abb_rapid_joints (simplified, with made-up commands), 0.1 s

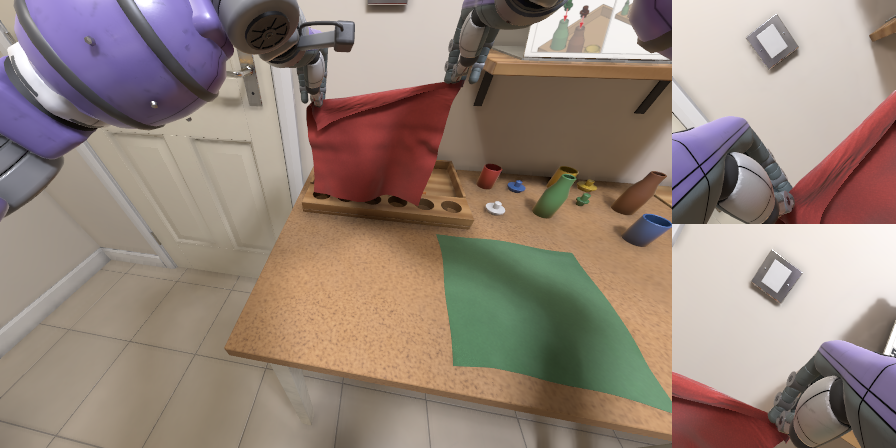R joints 146 39 -83 102 -128 78 -113, 655 -112 285, 44 -1 -90, 90 -2 44, 0, tips 14 51 120, 23 52 124, 4 56 126, -12 49 122. L joints 130 38 -70 104 43 -81 60, 662 104 244, 43 -1 -90, -90 3 -43, 0, tips 14 -46 122, 17 -57 125, 4 -55 124, -12 -51 122. Torso joints 253. Base. Head 8 42. Camera 214 12 361, 74 10 -67, 14 -99 0
T_ROB_R: MoveAbsJ [146.4,38.7,-83.2,102.1,-128.1,78.4,-113.4], v10, fine, tool0;
T_ROB_R: g_MoveTo 0.0;
T_ROB_R: Set_thumb [14.4,50.6,120.1];
T_ROB_R: Set_index [22.8,52.1,124.4];
T_ROB_R: Set_middle [3.7,55.9,125.5];
T_ROB_R: Set_ring [-12.4,49.3,121.9];
T_ROB_L: MoveAbsJ [130.4,37.9,-69.7,104.2,42.8,-80.6,60.3], v10, fine, tool0;
T_ROB_L: g_MoveTo 0.0;
T_ROB_L: Set_thumb [13.8,-45.9,121.7];
T_ROB_L: Set_index [16.6,-56.9,125.4];
T_ROB_L: Set_middle [3.9,-55.2,124.4];
T_ROB_L: Set_ring [-12.5,-50.6,121.9];
Set_torso [252.7];
Set_base [0.0,0.0,0.0];
Set_head [8.0,42.0];

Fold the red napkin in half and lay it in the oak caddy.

T_ROB_R: MoveAbsJ [144.9,38.1,-84.0,99.9,-130.8,75.8,-113.6], v100, fine, tool0;
T_ROB_R: Set_thumb [18.7,68.7,110.3];
T_ROB_R: Set_index [19.6,36.9,117.7];
T_ROB_R: Set_middle [4.9,46.0,120.6];
T_ROB_L: MoveAbsJ [128.9,37.0,-70.3,101.8,39.7,-77.7,60.2], v150, fine, tool0;
T_ROB_L: Set_thumb [18.9,-69.5,109.1];
T_ROB_L: Set_index [19.5,-37.4,117.3];
T_ROB_L: Set_middle [4.6,-47.9,120.6];
T_ROB_L: Set_ring [-12.5,-51.4,121.8];
Set_base [0.1,0.0,0.0];
